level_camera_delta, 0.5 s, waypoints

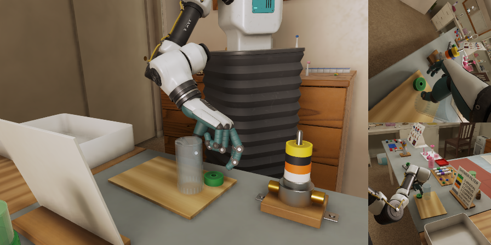R 54 239 539, -7 98 -20, 94 0 -35, 52, tips 15 13 125, 24 81 126, 6 81 126, -10 41 66, -22 40 59. Camera 296, -1 27 96, 100 5 0

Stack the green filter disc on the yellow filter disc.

R501533501t500499500l500500500
